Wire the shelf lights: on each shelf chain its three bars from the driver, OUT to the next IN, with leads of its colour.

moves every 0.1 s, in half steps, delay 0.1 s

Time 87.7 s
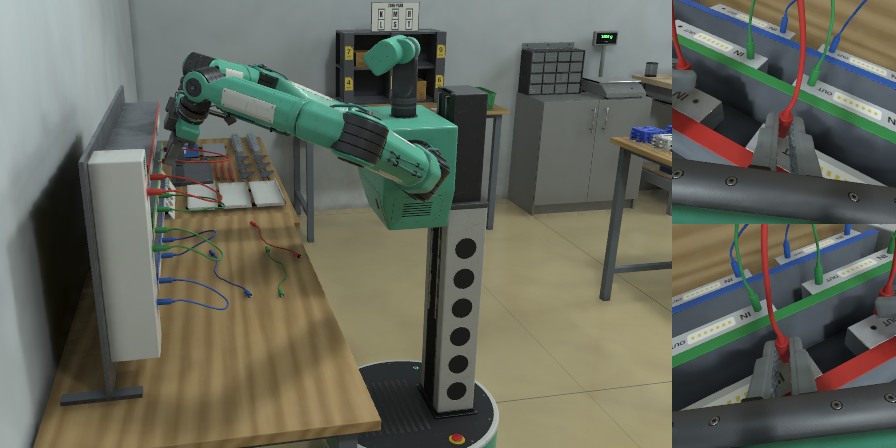C520 R395606680467585458519463409011e441582788 L401608652453584525519538409011e512582605

R487498500 L486498502
R487498500 L485498500
R487498500 L486498498
R485500500 L484500497
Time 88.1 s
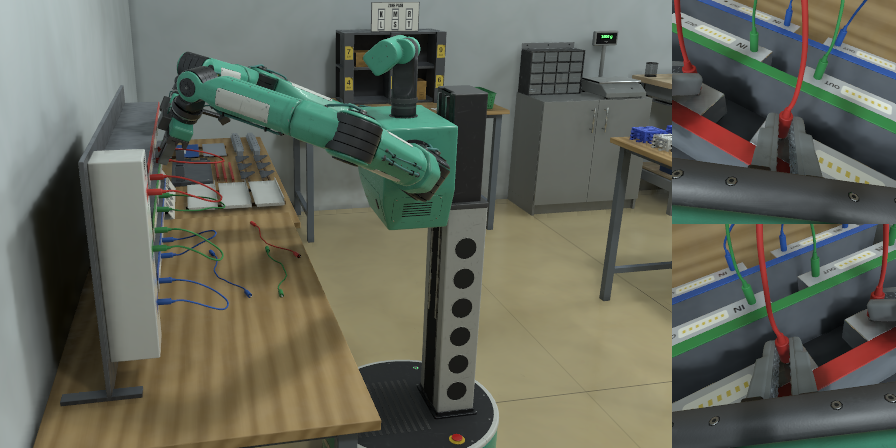C520 R391606679467585458519463409011e441583786 L398608652453585525519538409011e509582606

R480500500 L480500495
R477502498 L478500494
R477502498 L478502494
R478502499 L477504494
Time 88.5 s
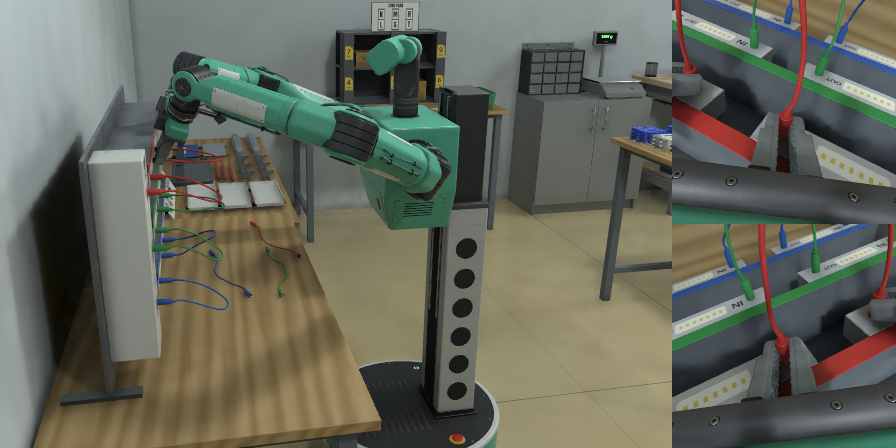C520 R390606679468585458519463409011e441584784 L397608652454585526518538409011e508583607

hold
hold
hold
hold
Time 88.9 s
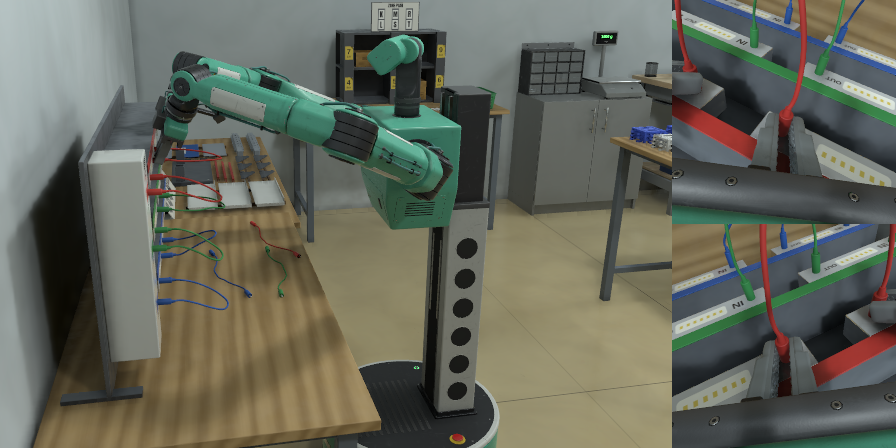C520 R390606679468585459519463409012e441585783 L397608651455585526519538409011e506583608

R488500501499500502500 L489500499499498502500
R497498501 L499498502500500500500
R505498504499500502500 L505496503
R509498504 L509496504
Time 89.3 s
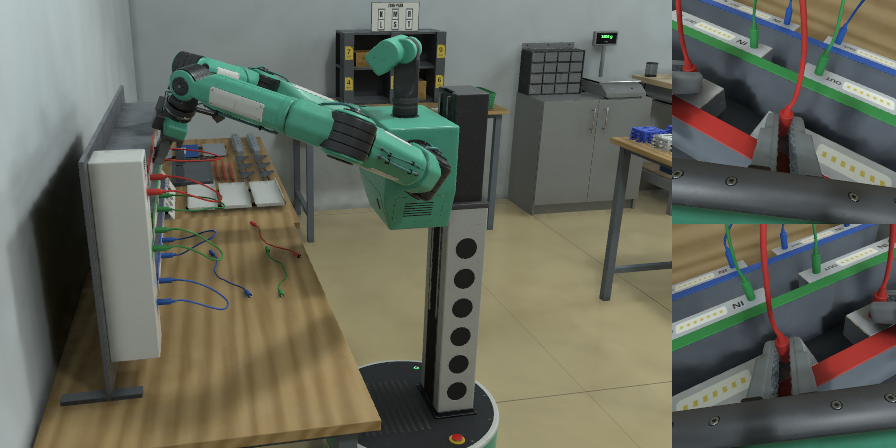C520 R390606679468586459519463409012e441584783 L397608651455586526519538409011e507582608

R509498504 L509496504
L509496504e504496500
hold
L509496504500500500500
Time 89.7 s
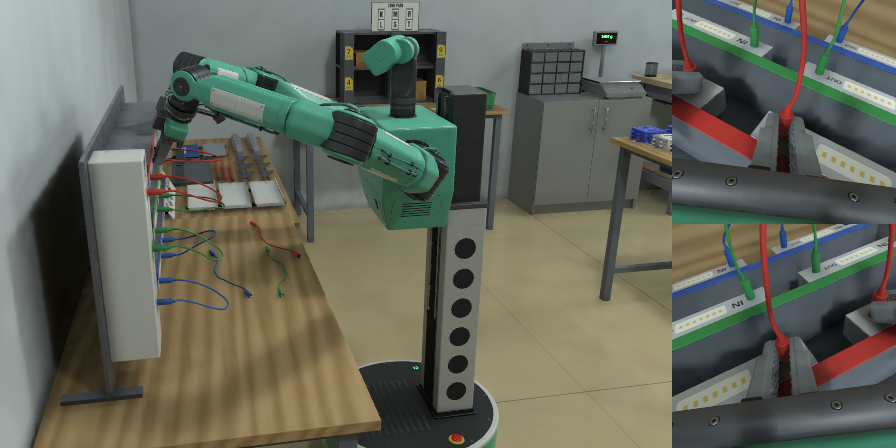C520 R390606679467585458519463409012e441583785 L397608651454585526518538409011e509582607

hold
R505496504500500500500 L505496503500500500500
hold
hold
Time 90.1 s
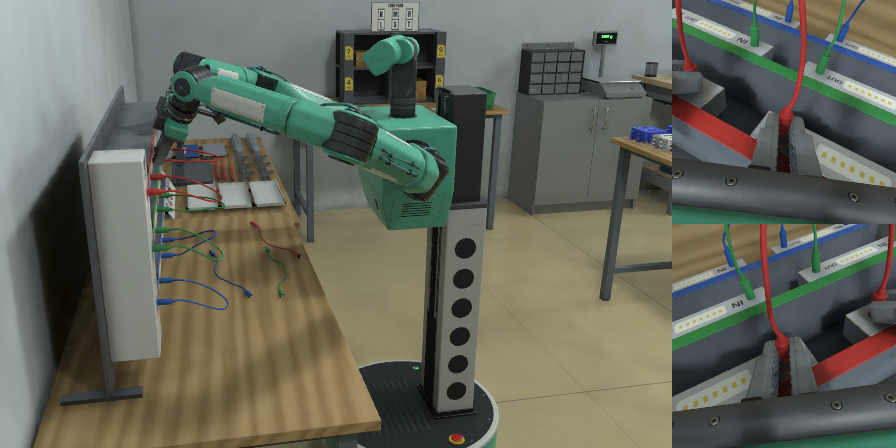C520 R390606679467585458519463409012e441583785 L397608651453585526518538409011e509582607

R507496503
R507496503500500500512 L507496503500500500513
hold
hold
hold
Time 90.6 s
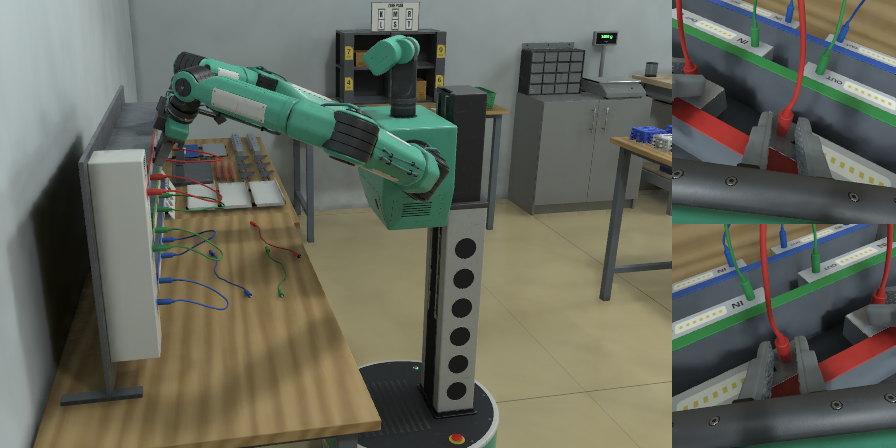C520 R390606679467585459519463409024e441583785 L397607651453584526518538409024e509582607

hold
R506498505 L505496503499500497500
R514492509 L517490501
R525482514 L529482500500498500500
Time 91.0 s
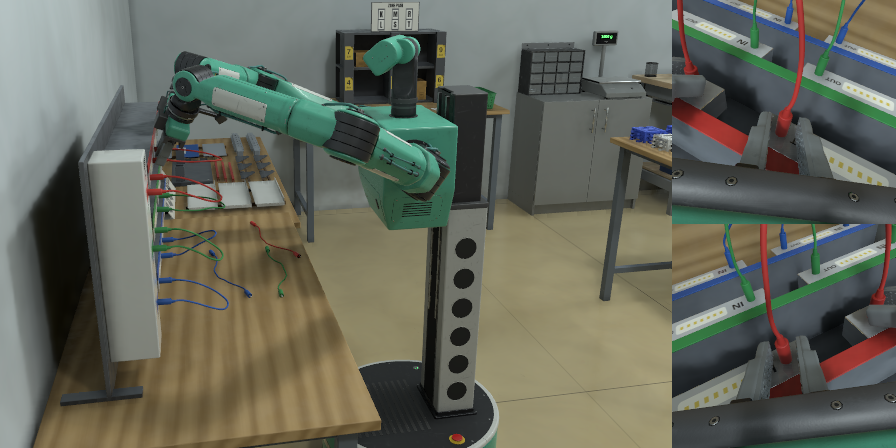C520 R391606679468585459519463409024e441583785 L398607651454585526519538409024e509582607

R532478517500502500500 L537478497499496502500
R544480525502508501500 L553478491497490501500
R556486531504512502500 L570486486496482498500
R564504543506518501500 L584502486496474498500e563498474
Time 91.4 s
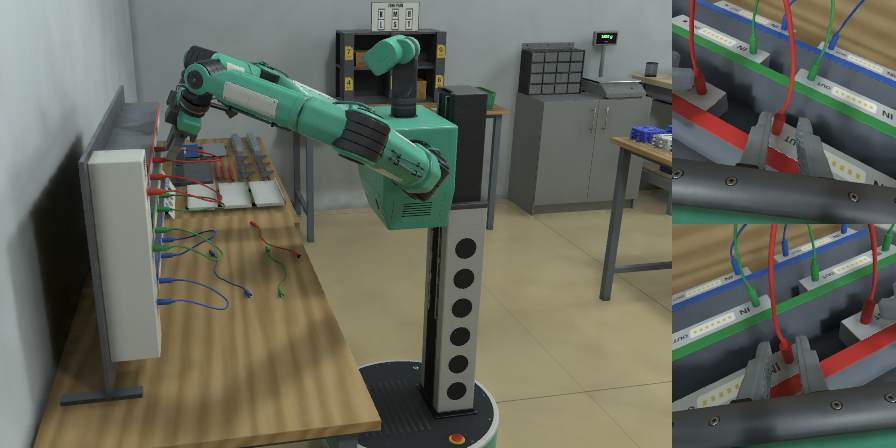C520 R397602682466585460517464408024e441579790 L405604650453585523522537410024e516581604

R566524553506526501500 L588522490495466497500e567500474
R557548566509530500500 L584546499493460497500e555502481
R546566576510530498500 L575564510494458495500
R532580583510530498500 L561576520494458493500
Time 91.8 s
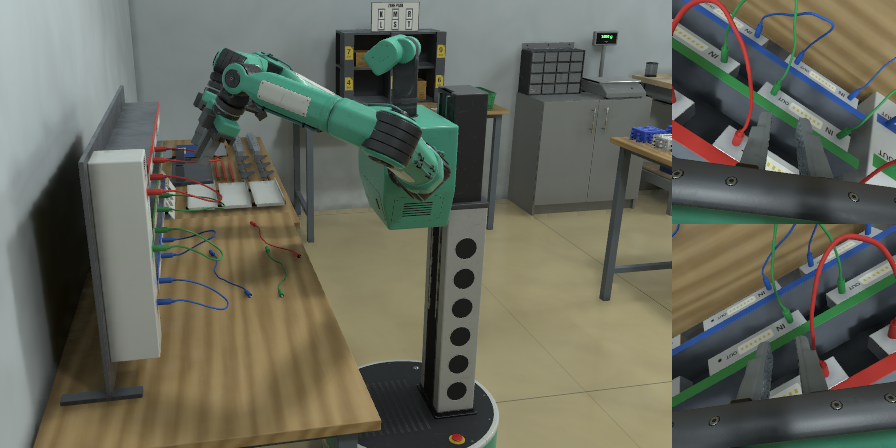C520 R411607693459587471501468405024e443574799 L424609647450586508544533417024e530581598

R522584585510530498500 L551582524494458493500
R513586586508530497500 L542584528494458493500e482486511
R510588584508530497500 L539586531494458493500e467480520
R503588583508530497500 L534586536497458492500e451480526
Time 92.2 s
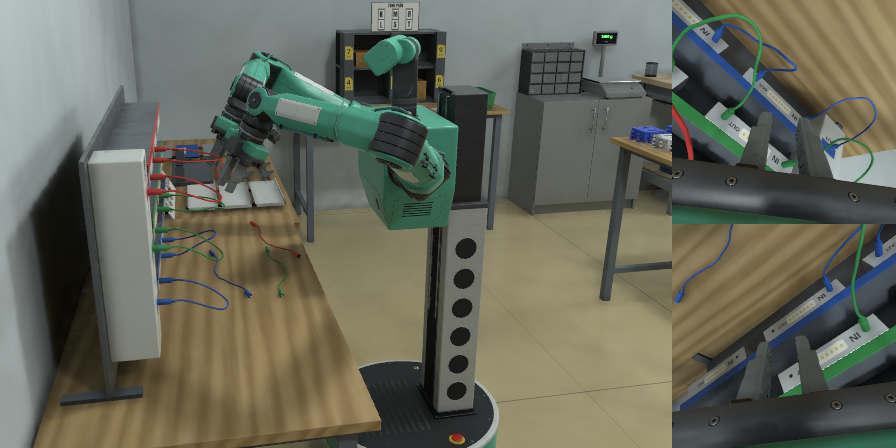C520 R416626711456589487478475406024e441576810 L435627652455588488570527434024e531580598

R500590581509530495500 L531590538497458492500
R498592581509530495500 L527592541497458492500
R495594577509530495500e488532521 L524592544497456492500
R492592574509530495500e490532517 L518592546500456491500e403494557
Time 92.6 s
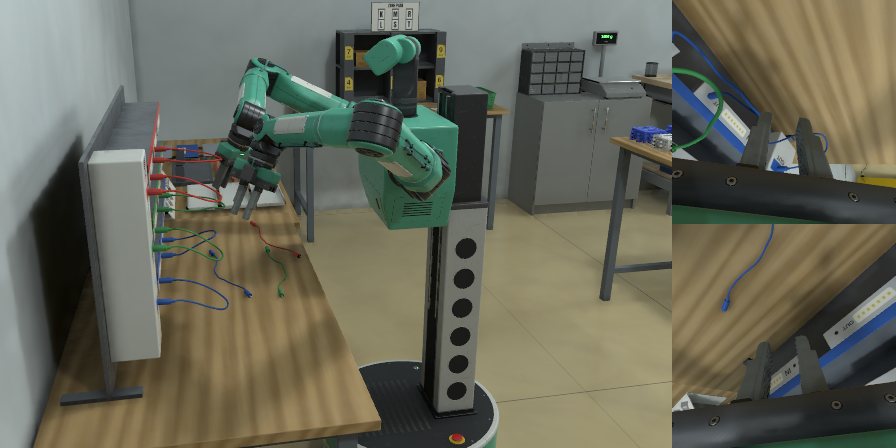C520 R416647728457590503456482412024e439582817 L442647659466590472589520459024e518577605

R492594574509532495500 L516594551500456491500
R488594569507532494500 L511594553500454491500
R484598568508532493500 L507598556502454490500
R478598562506532492500 L500598557502454490500e402548569
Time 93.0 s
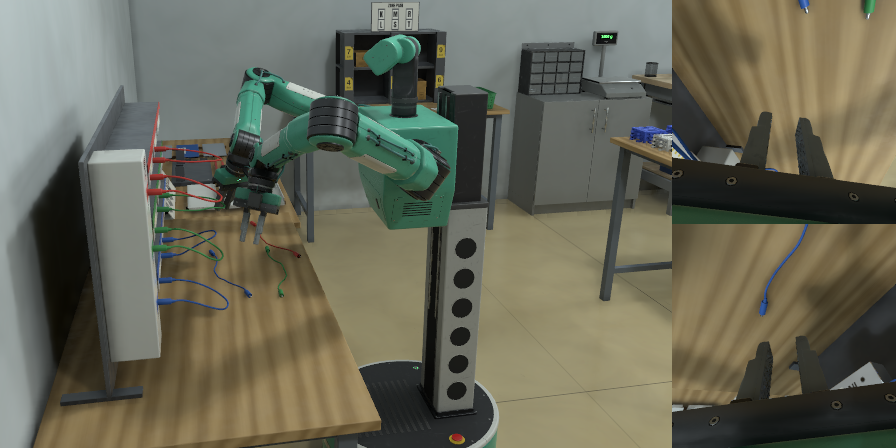C520 R414671746465592520433490426024e435593822 L446671671487591461599513496024e491581621

R474596556505532494500 L491596558502454492500e410554571
R470584546505530494500 L485584551503458493500e426560560
R470572537505526494500 L481572542503464493500
R474550523503518497500 L483552527503474495500
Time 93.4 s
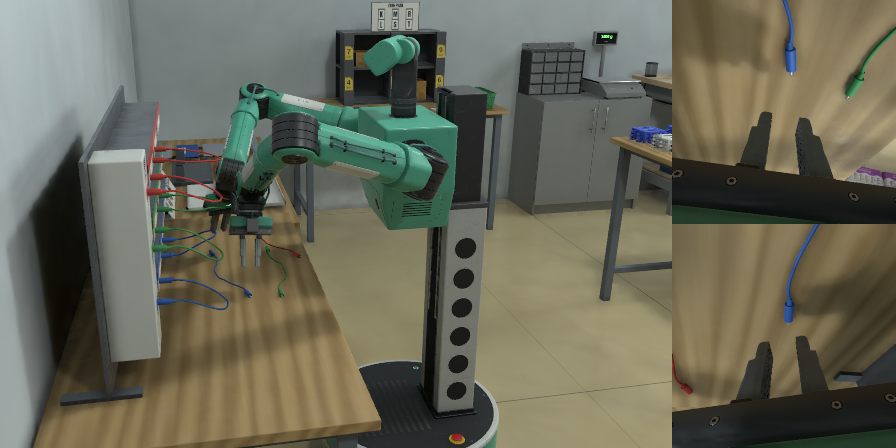C520 R408690756475592530419497442024e433603824 L444689682504592460597506525024e477589632

R481532513501512498500 L486532516503482499500
R489512506501506498500 L492512507502492501500
hold
hold
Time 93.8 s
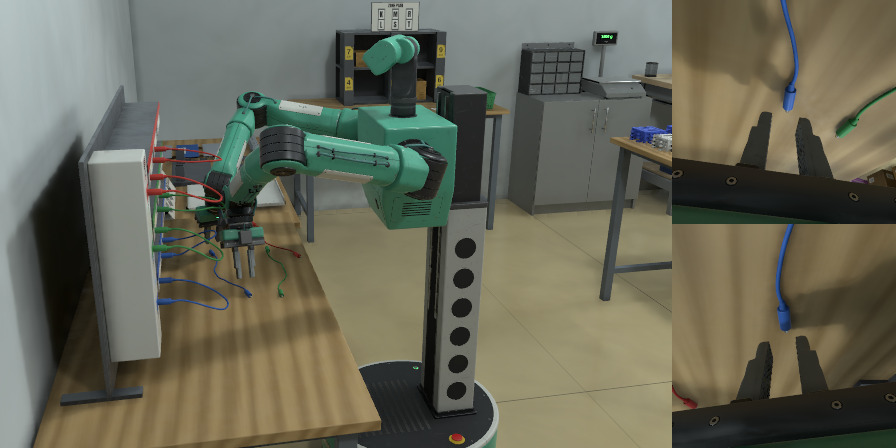C520 R403698760481592534413500450024e432608823 L440697686512592463592504539024e472597637

hold
hold
R501498498 L501500498
R502496496 L499500497
hold
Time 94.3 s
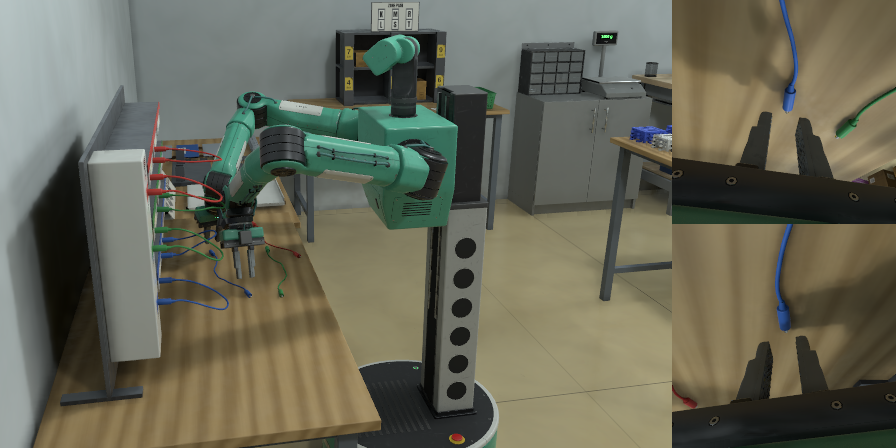C520 R403698760481592534413500450024e432608823 L440697686512592463592504539024e472597637

hold
hold
R501508498501504503500 L505508498497496501500
R501518498503508503500 L509520495495492502500
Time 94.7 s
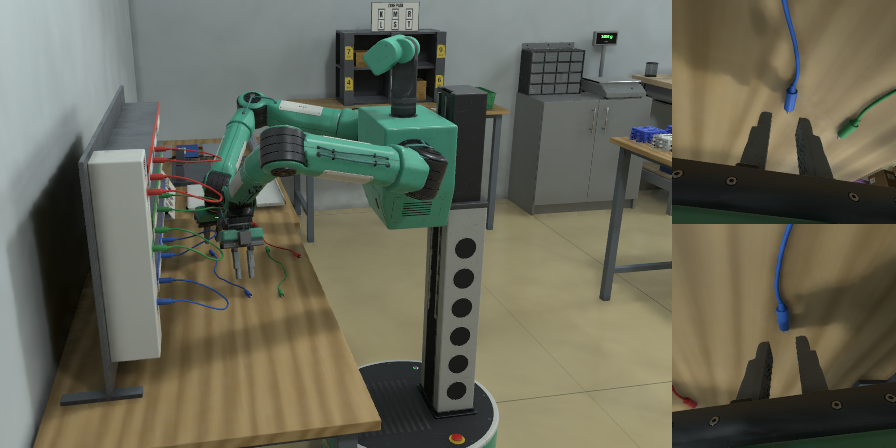C520 R403698759481592534413500451024e432608822 L440698686512592463592504539024e472597637

R502528496504508502500 L510534493495490502500
R500534496504508502500 L510540493495490502500
R501534498 L509534495
R502526501 L505526498e495532497
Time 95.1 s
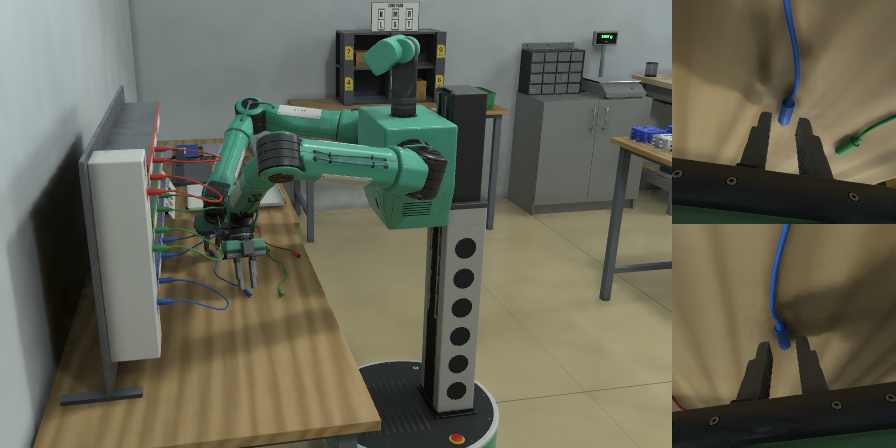C520 R403705759482591538410500456024e431612818 L442705684514590460589507545024e470601639

R504516500e498508490 L502516501e497534492
R503506499 L500508500e500526491
Le500514496
hold
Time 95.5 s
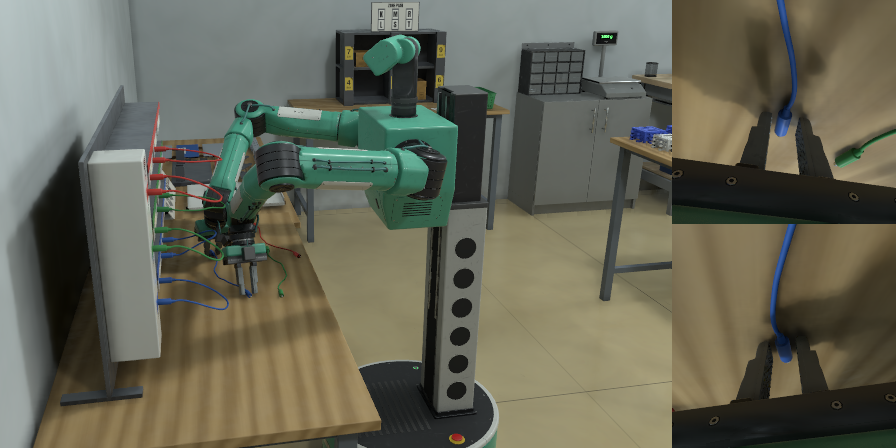C520 R403708759481591538410500456024e430614817 L442708684514590460589507545024e469606637

hold
R500502500500500500476 L500504500500500500476
hold
L499502497
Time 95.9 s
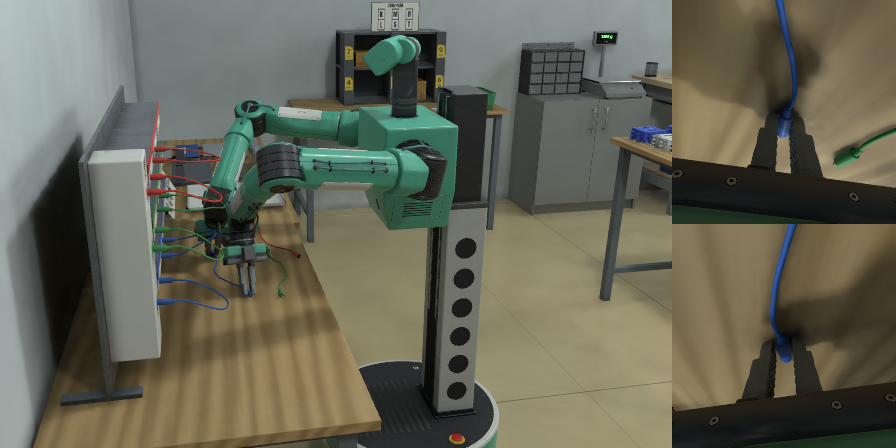C520 R403708759481591538410500456012e430614817 L442708685514590460589506545012e469607637

R500502500
hold
L499502497499500502500
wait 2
R500498500 L501498498
R502492501 L501492498
R503480503499496502500 L499480502499506502500
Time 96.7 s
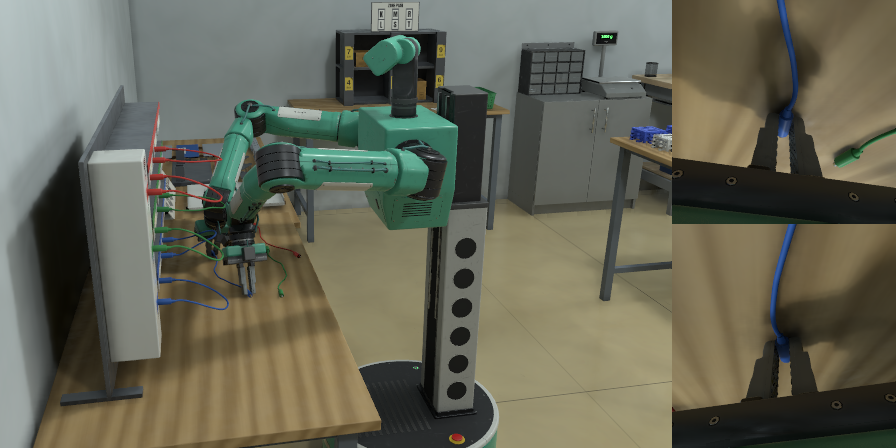C520 R403708758481591538410500456012e430614817 L442708684514590460589506545012e469607637

R503470508498490504500 L499470506499514502500
R503462512497482505500 L496462509499526502500
R499458517497474507500 L488458512498536504500
R493458519495468506500 L475456515497544505500
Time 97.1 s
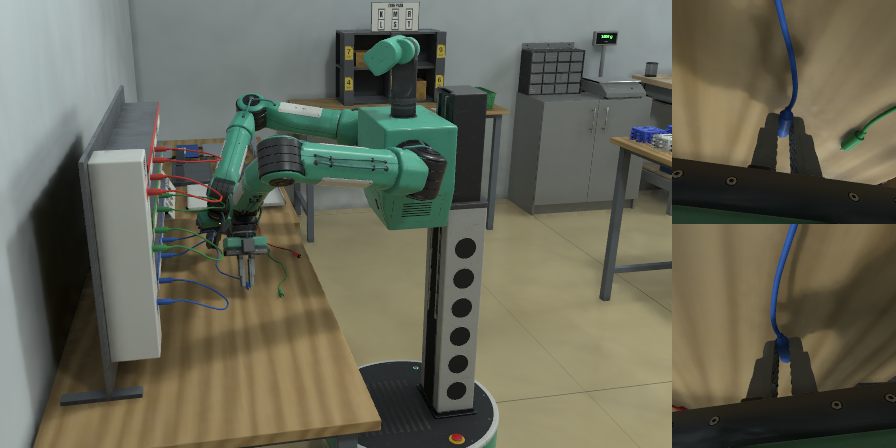C520 R403701760475590534415496447012e431610821 L440702685507590458594508532012e470602637

R488458521494464508500 L467458518497550505500
R484458519494464508500 L460458519499552506500
R484460515492464507500 L458458518501552507500
R482460509490462507500 L456460519501552507500
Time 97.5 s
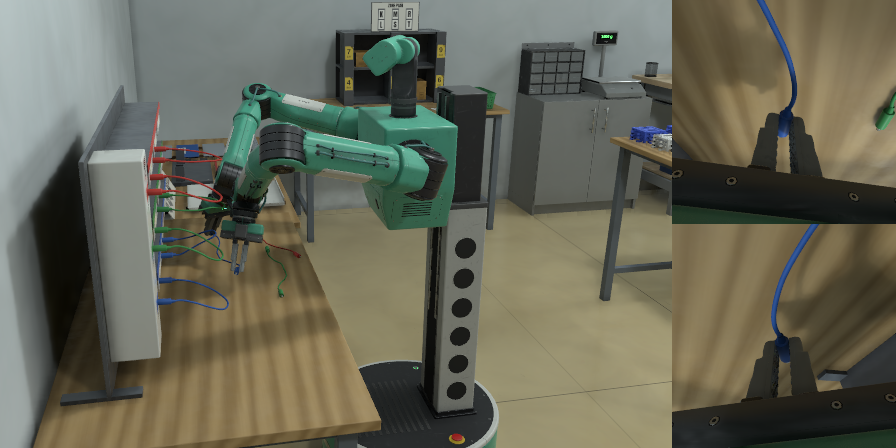C520 R400692764461590521433489427012e435603833 L433693689487590458599512494012e471596639

R482460505490462507500e522482552 L451460524501554507500
R481462502491462505500 L450460527501552507500
R483462499491462505500 L450462527501552507500e509482495
R482462496489462504500 L449462529504554506500e510486492
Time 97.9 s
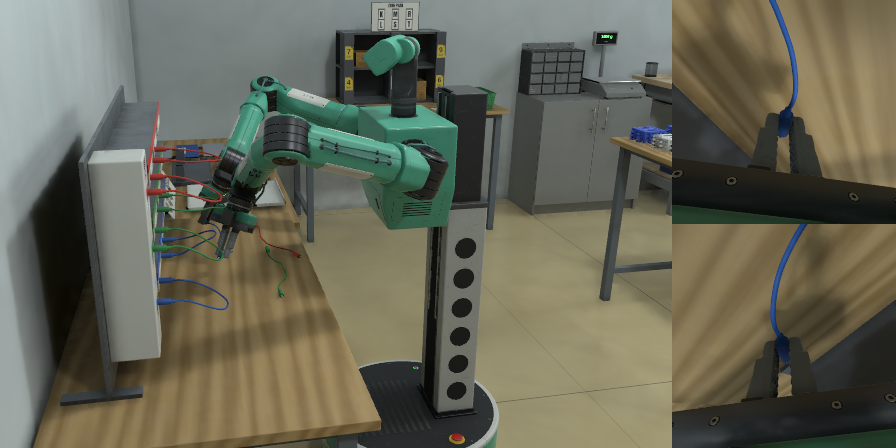C520 R396684765454589502458480411012e440599845 L422684695467589469588517456012e474591637

R482462492489462504500 L448462531504554506500
R480464486490462502500 L446462530504552506500
R480466482490462502500 L446464530505552504500
R478468477488462501500 L447468528505552504500
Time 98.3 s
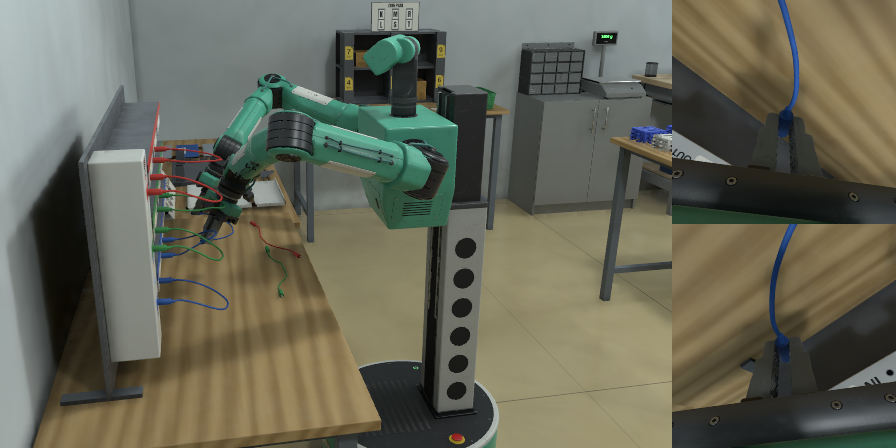C520 R391676763454587481486472405012e445598855 L409676702455588488563522425012e476588635

R478472472489464499500 L446470526505552504500
R479478468489468499500 L452478518505546503500
R484486468491472500500 L462486511505540503500
R490492473494478499500 L473492505504530502500
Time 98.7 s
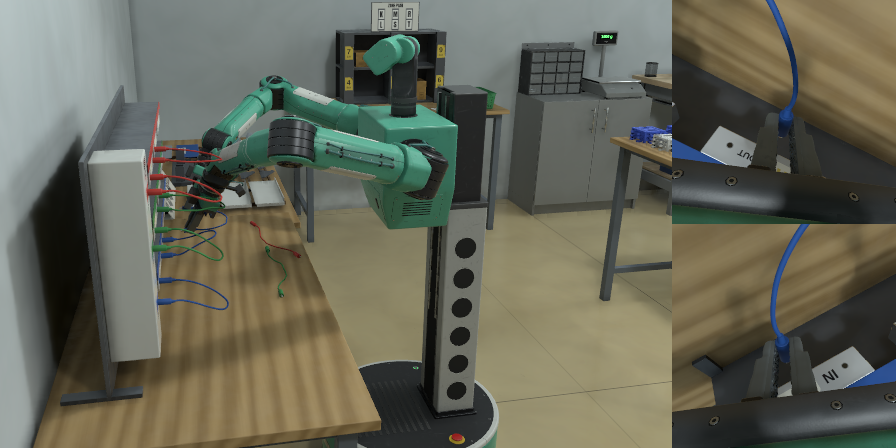C520 R386671757461585463510464407012e446600858 L398671707453588509532526409012e477591632

R496494480496486500500 L485494500501518503500
R501496489 L496496498501508503500
R502498496500498500500
R503498499
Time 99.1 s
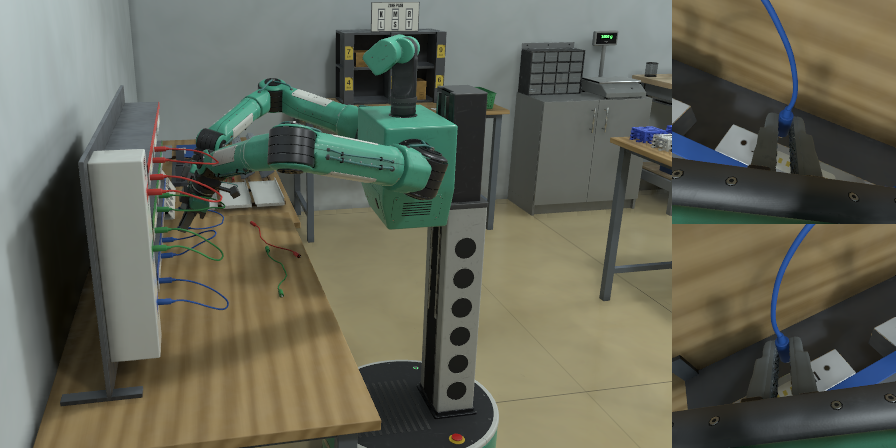C520 R384670754465583458519462409012e445602857 L394671707453587516520528406012e477594630

hold
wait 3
L504500500
hold
hold
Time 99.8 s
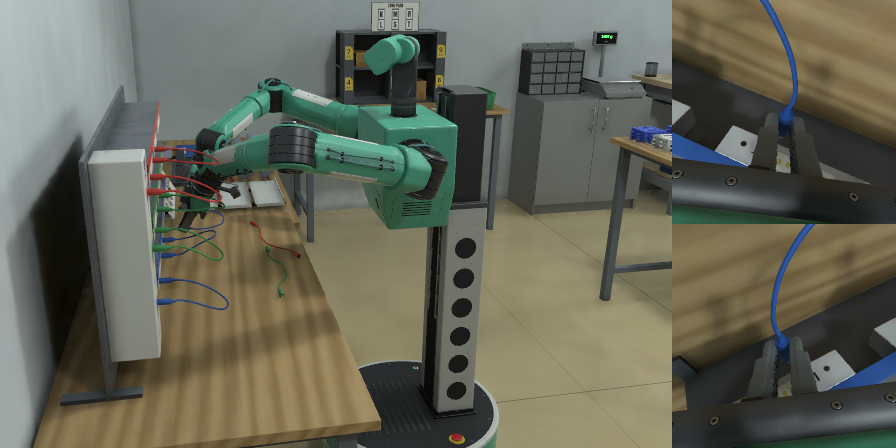C520 R384670754465584458519462409012e445602857 L395671707453587516520528406012e477594630

hold
R501496489 L497496507501500498500
R498492479e489490475 L491492515
R495486467 L481490527e480496533
R493482457502500501500 L476486533e476500537
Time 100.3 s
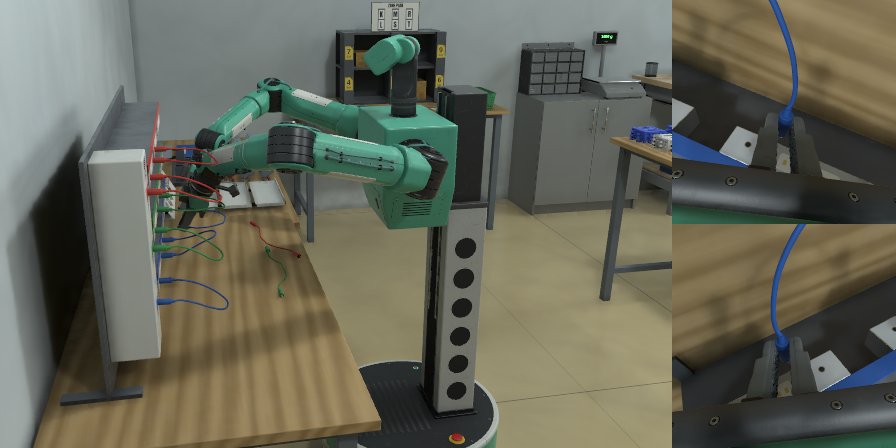C520 R384669752465584458519462409012e444601855 L394670709454587516520528406012e476594631

R492484461 L478488529e478504534
R490488469 L480492519500502500500
R489492482 L482492509
R488496492 L485496500
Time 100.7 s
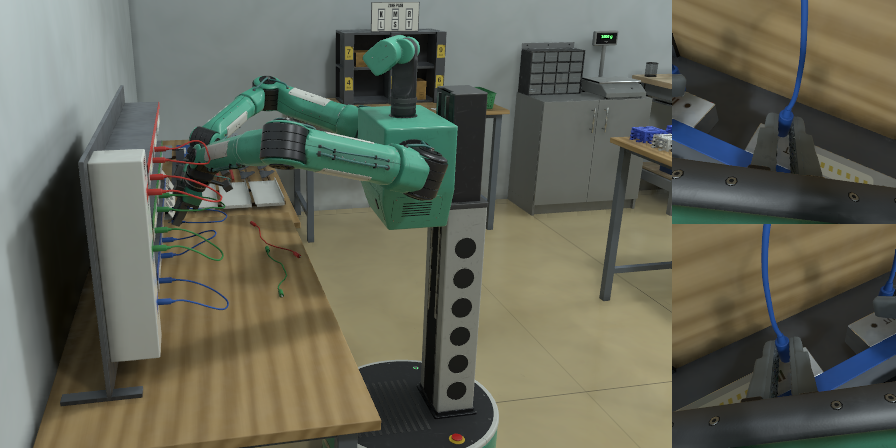C520 R381666744465584458519463409012e441599847 L388668715454588516520528406012e472593638

R486498496 L486498496
R486500496 L486498496
R486500498 L486500496
R482500496 L483502494
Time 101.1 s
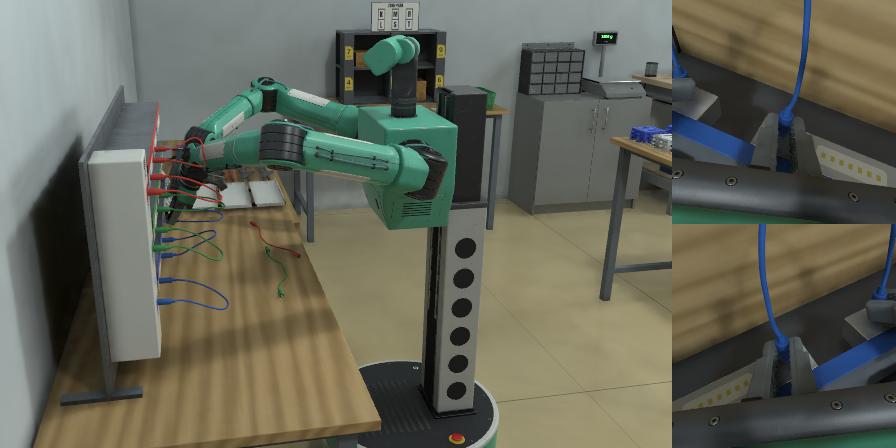C520 R378666743465584458519463409012e440599845 L385668715454588516520528406012e471595639

R478502496 L477502492
R475502497 L476502491
R477502498 L477504492
R475502497 L477504492498498504500
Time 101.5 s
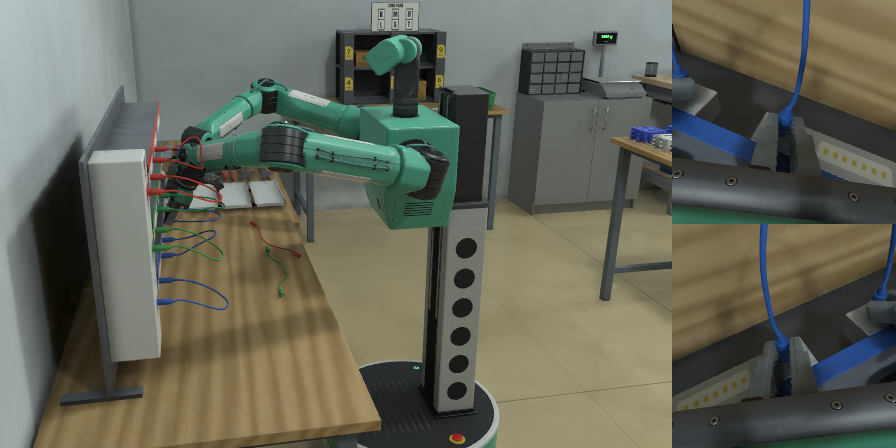C520 R377666742466584458519463409012e439601843 L383668715456588517519528406012e470596640

hold
L477504492
hold
hold
R486502498499502502500 L486502496499500502500
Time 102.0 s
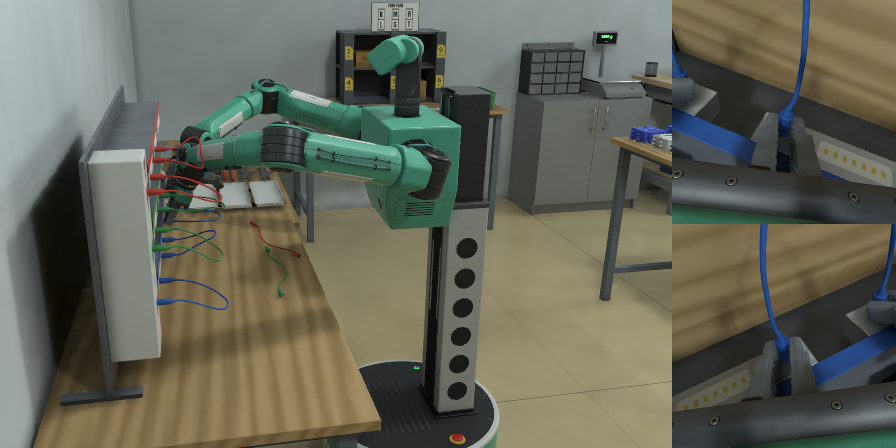C520 R377666742467585459519463409012e438601843 L383668715456588516520527406012e469597641

R496500498 L496498498500500500500
R504500500501500503500 L504498500
R508498502 L508498502
R509498500 L508498502
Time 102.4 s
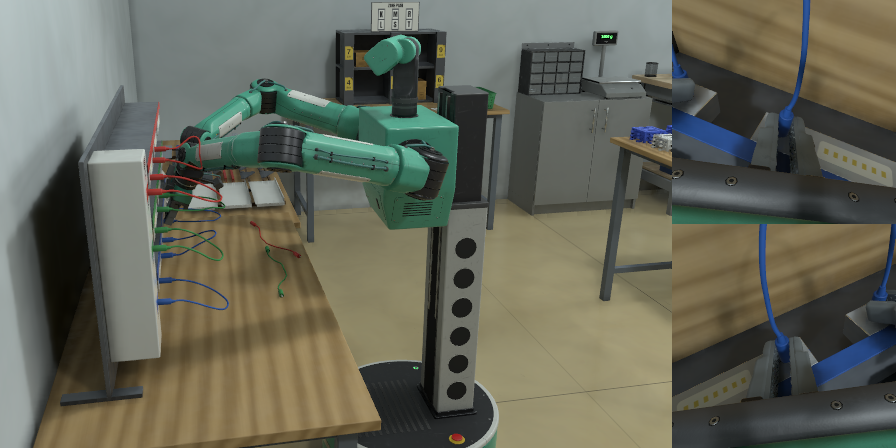C520 R377666742467585459519463409012e439600843 L383668715457589516520527406012e470596640

hold
hold
R504496500500500500500 B500500500
hold
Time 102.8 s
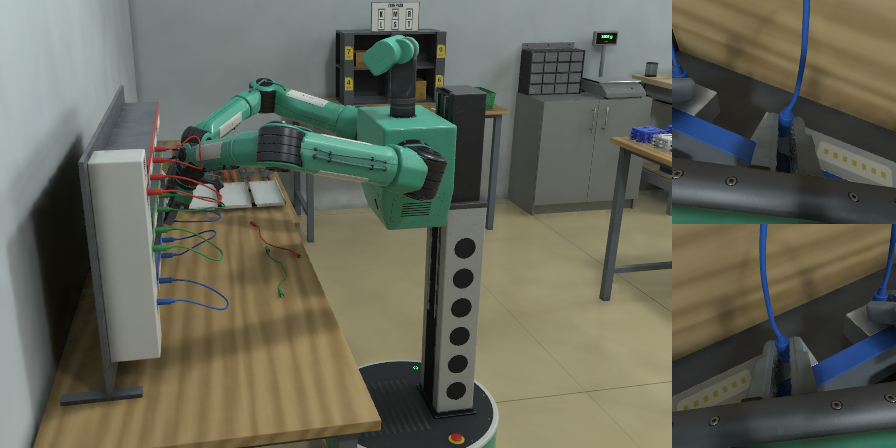C520 R377666742466585459519463409012e439600844 L383668715456588516520527406012e470595640

hold
R504496500
R504496500500500500512 L508498502501500498512
hold
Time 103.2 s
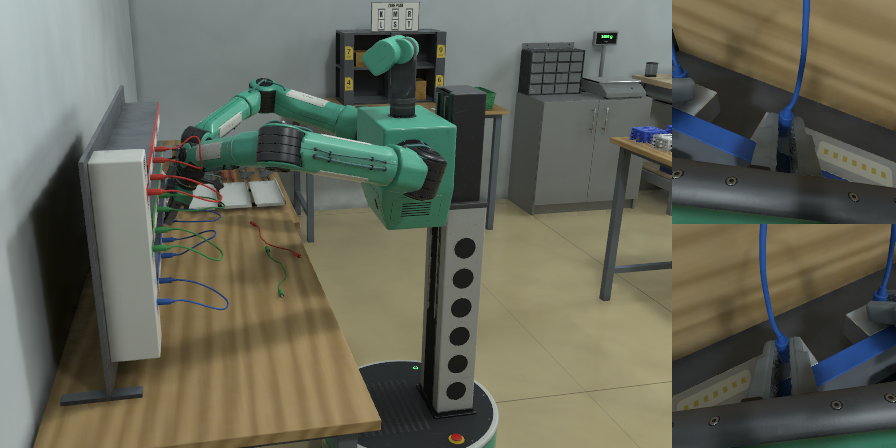C520 R377666742466585459519463409012e439600844 L383668715456588516520527406012e470595640

R504496500
hold
R504498502 L503498499
R509496504 L509494500
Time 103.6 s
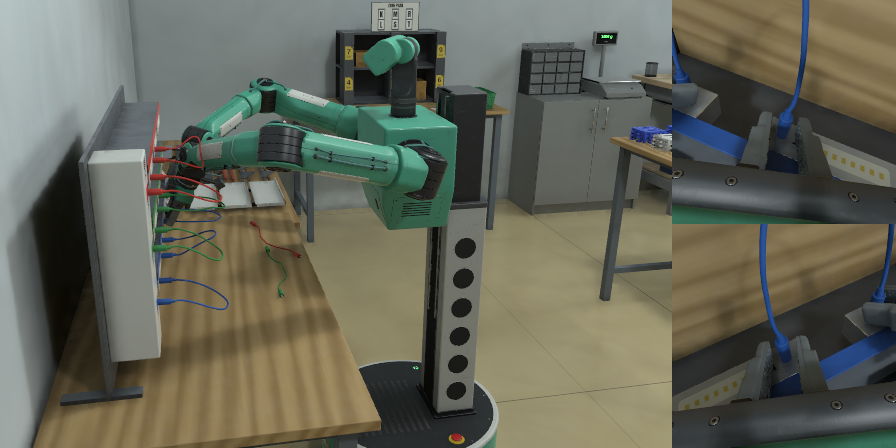C520 R377666742466585459519463409024e439600844 L384668715457589516520527406024e470595640

R518488508 L519486498
R528480515500504500500 L530476496500496500500
R538476522502510501500 L543474489498490499500
R549482532506520501500 L560478479496480500500
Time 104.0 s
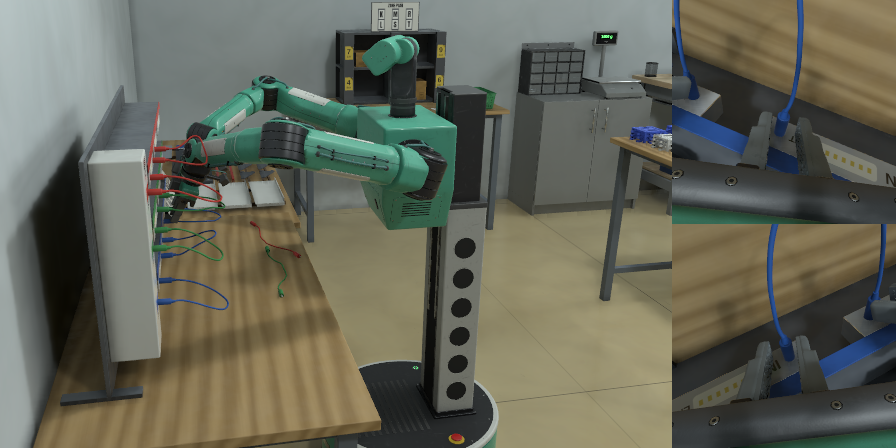C520 R381663745465585460517463408024e441598847 L388665714456589515522527406024e472593638

R560490537509532500500 L576490469495468497500
R567506542511542501500 L586504456494458495500
R570520544512550499500e508468493 L592518450494450495500e524464491
R572534544512554497500 L595532447492446494500
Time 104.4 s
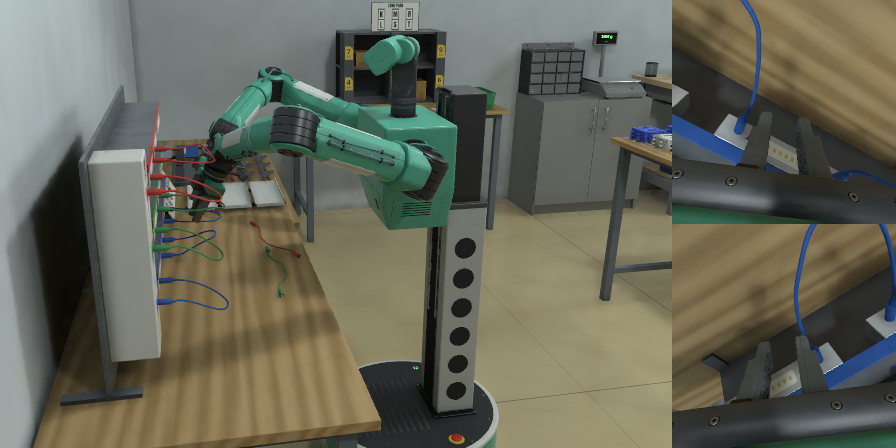C520 R395663754457587476492470405024e445592851 L405664707456590499547522415024e478585634

R574540541512554497500 L593538451492446494500
R574544536513556495500 L591544452493446492500
R573546532511556494500 L589546455495444491500
R573548527510556493500e478502448 L588548462496444489500e491506509
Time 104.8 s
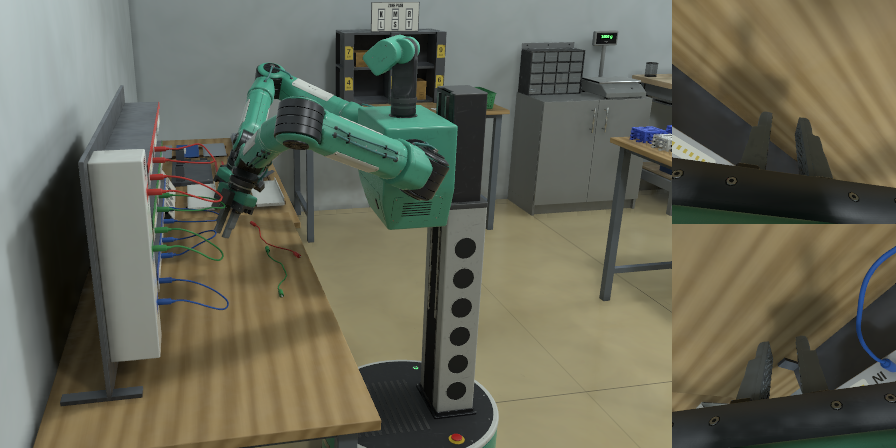C520 R410672762455589503453479414024e444588846 L425672696465591478578515439024e481580633

R575550524510556492500 L588550468496444489500e488508512
R578550518510556489500 L585550473496446489500
R578552512507556490500 L582552476496446489500
R576552507505554489500 L579552482498446490500
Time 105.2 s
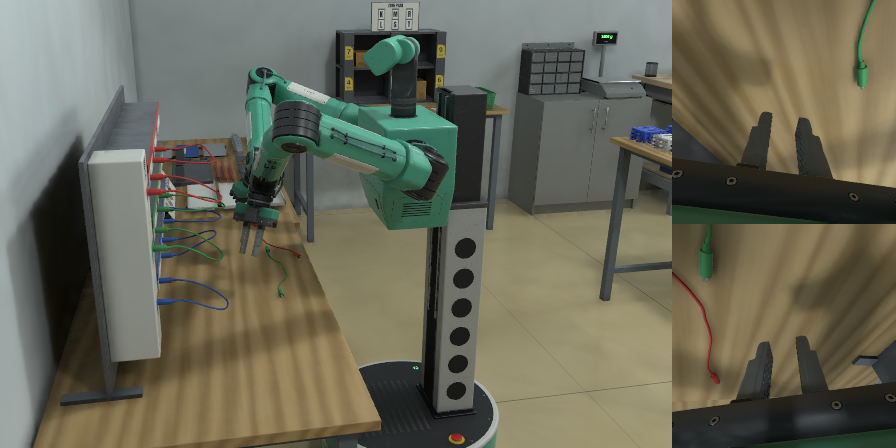C520 R427684767468591526420489440024e439590835 L444683689484592464597508476024e479582634

R574550501505552489500 L576552489500446491500
R565546497502546490500e482534463 L565546493502452492500
R552538498502538492500 L551538495502462492500
R538526500501528494500 L537526497501474494500
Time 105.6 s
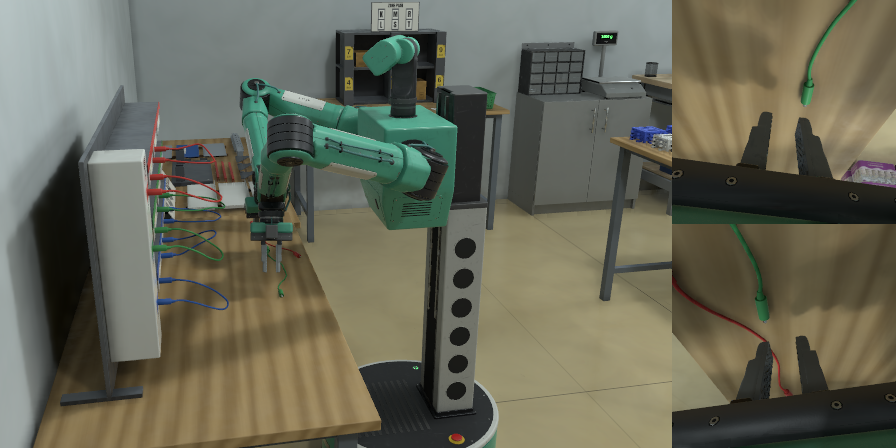C520 R442695767487592537404497473024e434598825 L459694686504592461599501514024e476590633

R522514499500516496500 L522516499501486498500e496510500
R511506501 L511506501500494500500
hold
hold
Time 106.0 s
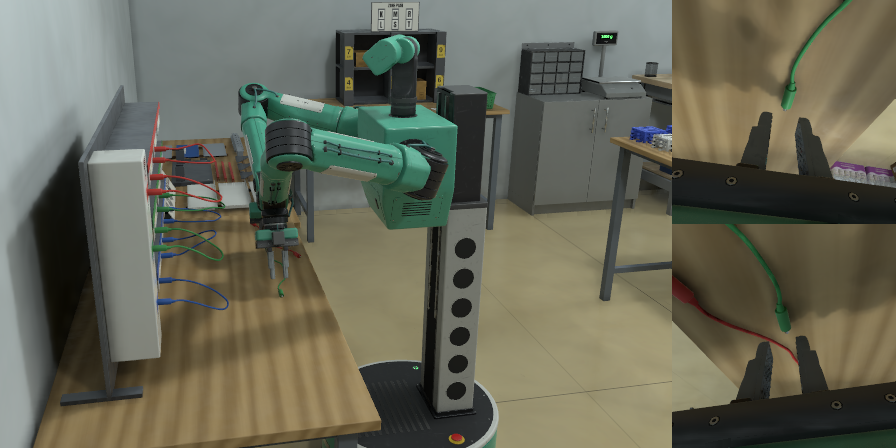C520 R446698767494592539401500483024e433602823 L463697686510592462597500523024e475592633

hold
R501506498502498501500 L503508499
R499516497 L503522497500502500500
R499528497502496501500 L504536495498504499500e489540495
R499534497502496501500 L506540496e491558487
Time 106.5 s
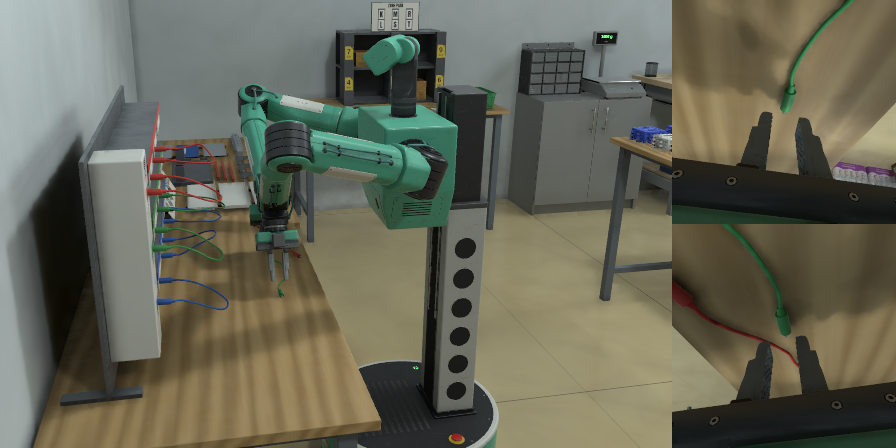C520 R445700766493592539402500483024e432603822 L463700686509592462597499523024e474594633

R499532497 L505536498e493546492
R501526498500498500500 L503528497499500502500e493528501
R502516501 L502516501
R502508501 L504508502
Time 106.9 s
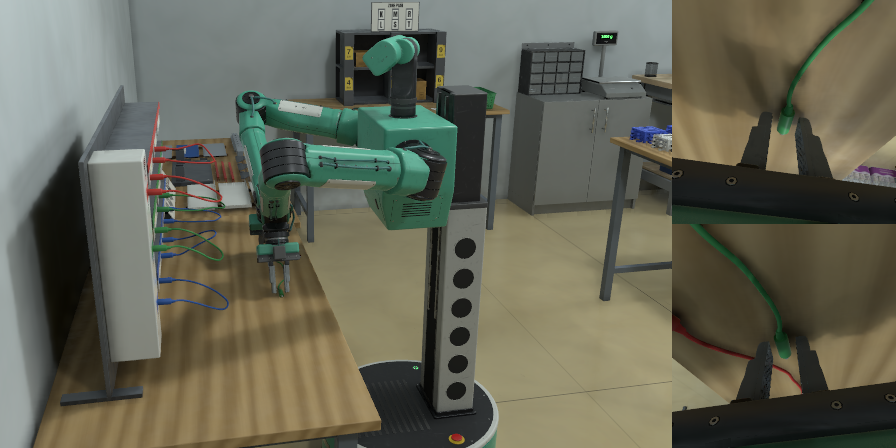C520 R445707766492591540402500480024e431608819 L463708685509591461598500522024e473603632

R502502501
hold
R502502501500500500477 L501504503500500500477
hold
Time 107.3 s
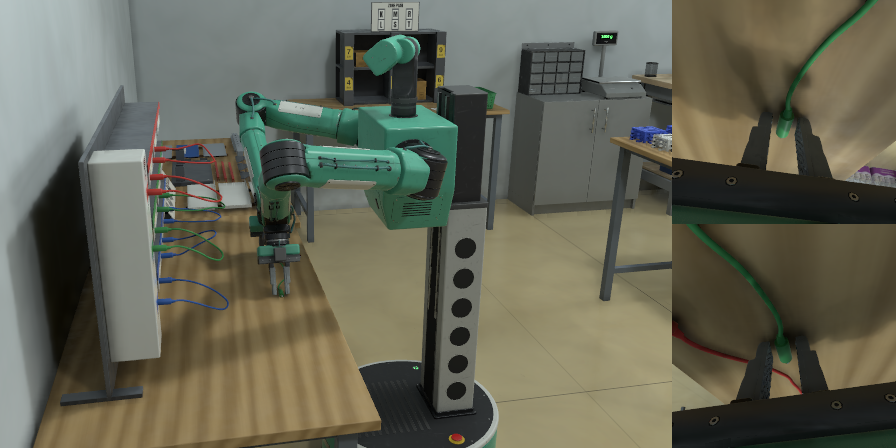C520 R445708766492591540402500480024e431608819 L464708685509591460598500522023e472604632

L499504502502500501500
hold
hold
hold
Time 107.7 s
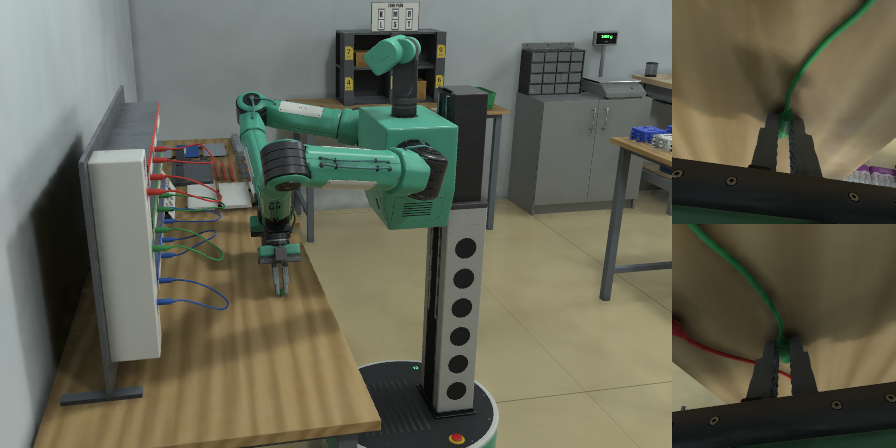C520 R445708766492591540402500480012e431608819 L464708685510591460598499522011e472604632

R497498501 L498500499
R497492501 L497494501
R499476502499494502500 L498476504501506503500
R499458506499488502500 L497458505498514504500
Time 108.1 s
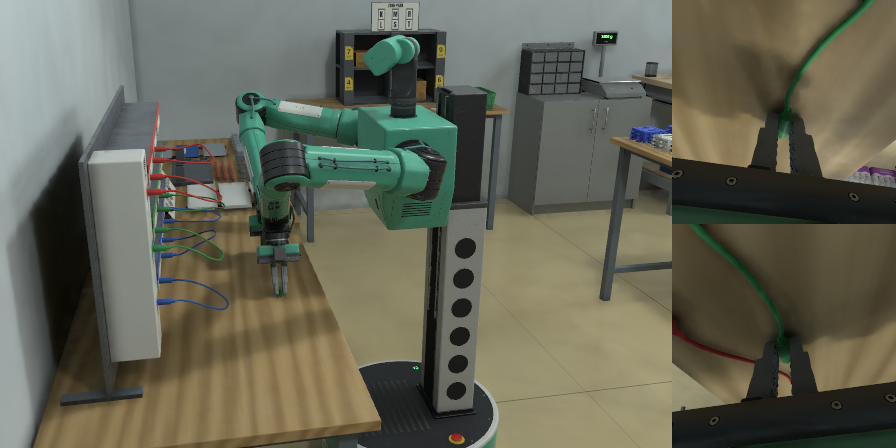C520 R445707766492591540402500479012e431608819 L463708685509591461598500521012e472604632

R489440510499476506500 L487440509497524505500
R472430513498466508500 L473428516498534508500
R454424514498458510500 L455422521499542511500
R441424512496452509500e530442560 L440422521499548511500e519444507
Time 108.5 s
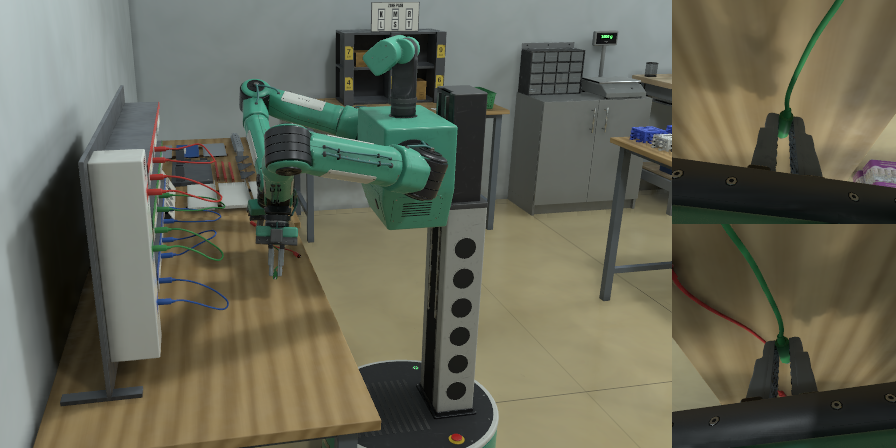C520 R440693768479591536409495459012e434599825 L459694688496591460600505500012e475595633

R431424510493450510500e536448570 L427422524500552513500e522448501
R425426505493450510500e538462575 L422426526502552514500e522460495
R424428498491448509500e538474575 L419428528505552513500e523470489
R424430493491448509500e537484572 L416430529506552511500e522478486
